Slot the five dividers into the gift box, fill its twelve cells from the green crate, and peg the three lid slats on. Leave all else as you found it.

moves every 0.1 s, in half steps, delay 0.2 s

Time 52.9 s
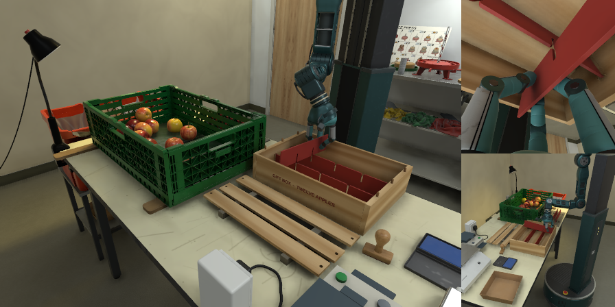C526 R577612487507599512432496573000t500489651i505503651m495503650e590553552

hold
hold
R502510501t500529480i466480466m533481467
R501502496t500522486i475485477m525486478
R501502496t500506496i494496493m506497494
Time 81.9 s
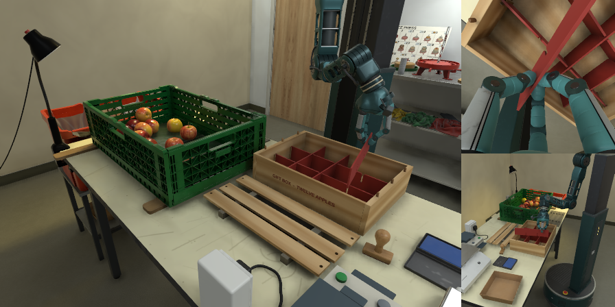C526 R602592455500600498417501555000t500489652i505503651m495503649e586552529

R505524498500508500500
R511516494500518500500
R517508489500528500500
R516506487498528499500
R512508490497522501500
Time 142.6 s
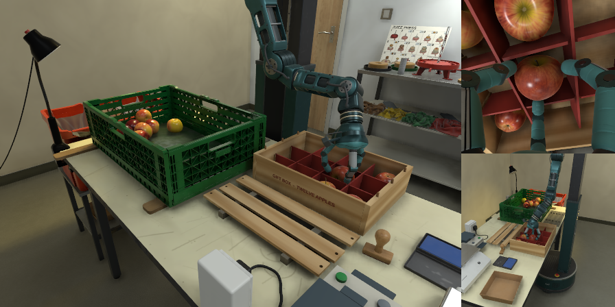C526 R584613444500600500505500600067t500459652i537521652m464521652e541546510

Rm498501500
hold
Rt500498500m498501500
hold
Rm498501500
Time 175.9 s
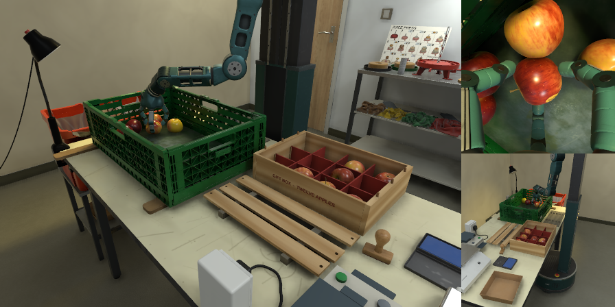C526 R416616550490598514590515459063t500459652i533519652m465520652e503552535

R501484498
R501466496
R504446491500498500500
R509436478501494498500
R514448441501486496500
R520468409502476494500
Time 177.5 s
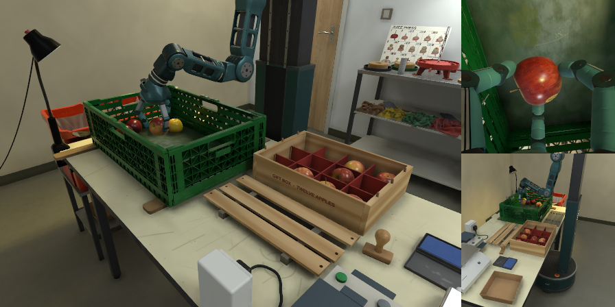C526 R438591491497599514599501514062t500459652i533519652m465520652e507552526

R579442421499472491500i483488494m519488494
R584440427499472491500i483488494m519488494
R588440433499470491500i483488494m519488494
R594440440498470493500i483488494m519488494
R600444446498470493500i483488494m519488494
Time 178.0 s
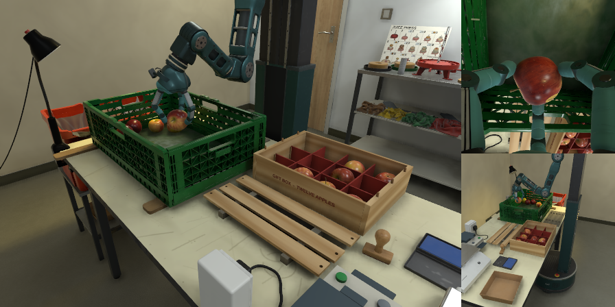C526 R458578470500599514592495538062t500459652i533519652m465520652e507550518

R606452453498468493500i483488494m519488494
R613466462498468493500i483488494m519488494
R619482469498466493500i483488494m519488494
R623498476500466494500i483488494m519488494
R623510485503468493500i483488494m519488494
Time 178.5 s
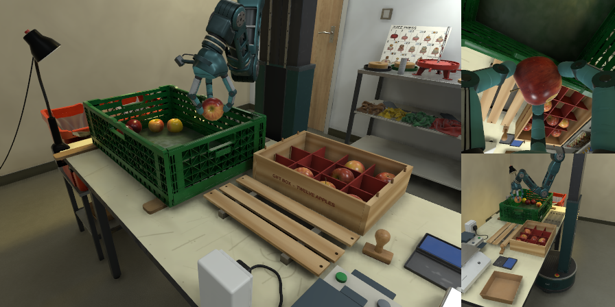C526 R489564455501599512574491566062t500459652i533519652m465520652e512549509

R624518494504468491500i483488494m519488494
R624522500504466491500i483488494m519488494
R622524506505466491500i483488494m519488494
R622526510505466491500i483488494m518488494
R623528515503466493500i483488494m518487494
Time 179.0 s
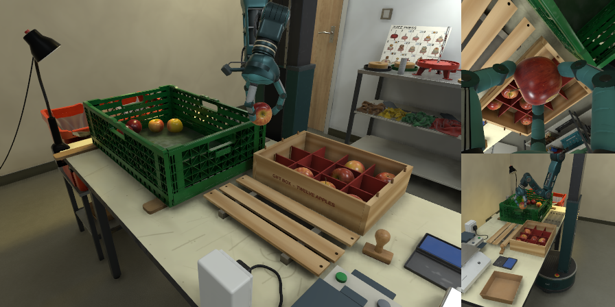C526 R520567453502599515552486584062t500459652i533519652m465520652e522549510

R623530521503466493500i483487494m518487494
R620532527503466493500i483487494m518487494
R615536529502466494500i483487494m518487494
R593550527502472494500i484487494m518487494
R565562521500480494500i484487494m518487494
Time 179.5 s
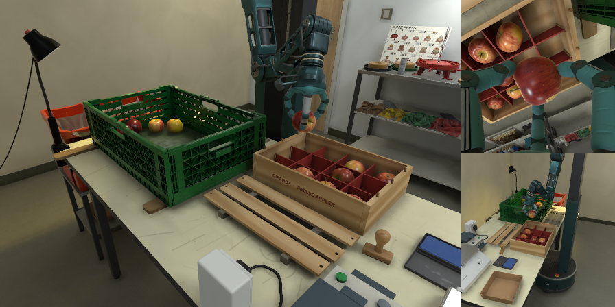C526 R556576459501598520517480596062t500459652i533519652m465520652e530549513

R534558511500490496500i484487494m518487494
R512542502i484487494m518487494
R503522499i484487494m518487494
Ri484487494m518487494
Ri484487494m518487494
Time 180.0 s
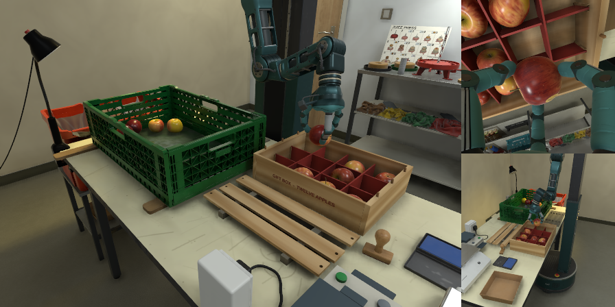C526 R569589462501598521504479598062t500459652i533519652m465520652e532550518

Ri484487494m518487494
R500502500i484487494m518487494
R500516500i484487494m518487494
R499534502i484487494m518487494
R499554502i484487494m518487494
R500570500i484487494m518487494
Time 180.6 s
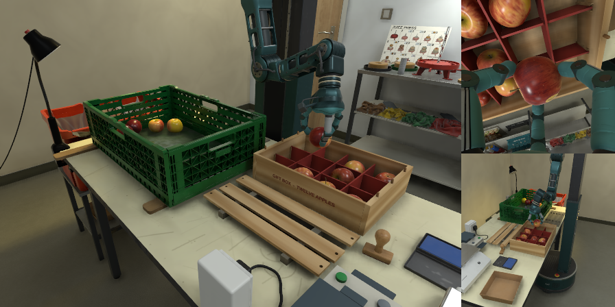C526 R569591462501598521505479598062t500459652i533519652m465520652e531550518

R500574500i484487494m518487494
R500566500i484486494m518487494
R500548500i484486494m518487494
R500532500t500512498i488490496m514490496
R500516500t500504499i496496499m505496499
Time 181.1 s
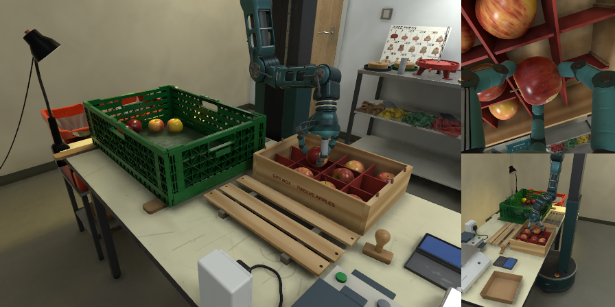C526 R569609463501598521505479598062t500459652i533519652m465520652e530551520

Rt500499500i501500500m499500500
Rt500499500
Rt500499500i501501500m499501500
Rt500498500i502501500m498501500
Ri504502500
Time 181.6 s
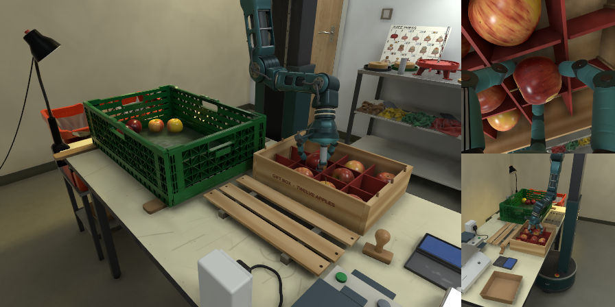C526 R569614462501598521505479598066t500457652i534520652m463521652e530551521

Ri504502500
hold
hold
hold
hold
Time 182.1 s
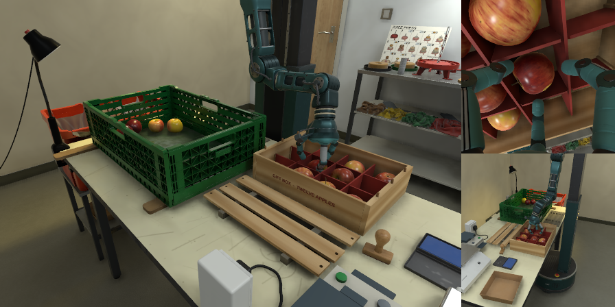C526 R569613462501598521505479598071t500456652i537522652m462522652e530551521

hold
R500484500
R498464499t500498500i503502500m498501500
R486440497501502503500
R469424490500508504500t500498500
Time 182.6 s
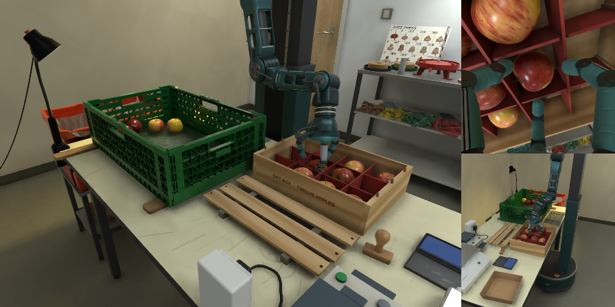C526 R569611462501598521505479598072t500455652i538522652m462522652e530551521

R441426482502520507500
R411434475505528510500
R395438473504532512500
R391440477501532513500
R390442486501532513500
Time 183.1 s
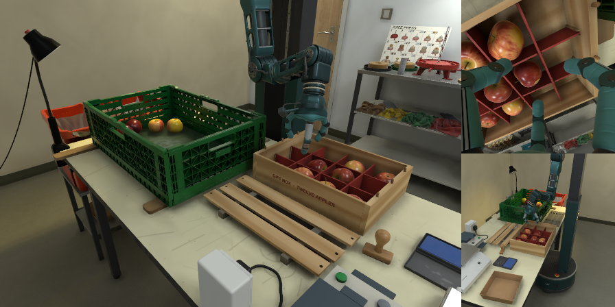C526 R553592458499598522522479595076t500453652i540523652m460523652e528551519

R388444491499534515500
R386446497497536514500
R385450503497536514500
R382458513498538512500
R380466523498540510500
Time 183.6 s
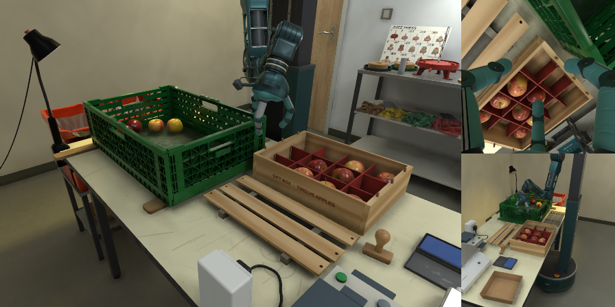C526 R522576456496598521554484583076t500453652i540523652m460523652e524550514

R382478534500542511500
R384488546500544511500
R388500558503546510500
R391510565505548508500
R397520572507550509500
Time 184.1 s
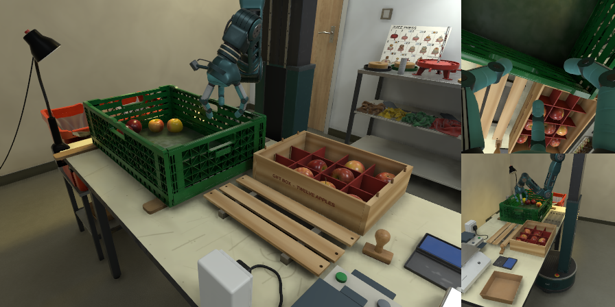C526 R494570463496598521580490559076t500453652i540523652m460523652e516550514

R404526577506550511500
R412530584508550512500
R416534590508550512500
R421534594508550514500
R426530598507550515500
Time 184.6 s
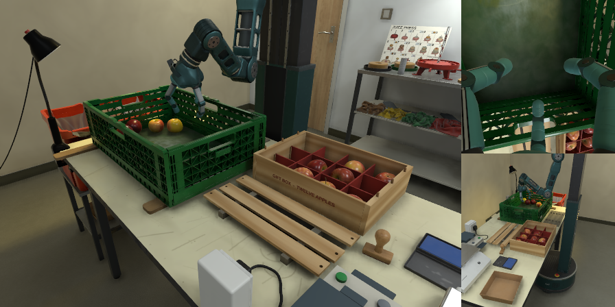C526 R467575484501596527599494516076t500453652i540523652m460523652e511552521

R432526605507550515500
R438522607507548515500
R443518611507546515500
R447516615507546515500
R453518617507546515500
